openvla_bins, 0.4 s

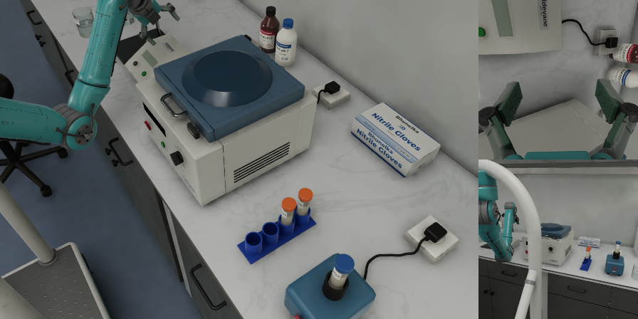R -226 -392 1220, 33 24 91, 71 -70 -7, 91. Camera 1678, -1 -65 -76

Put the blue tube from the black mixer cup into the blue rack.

143 123 62 168 159 147 234
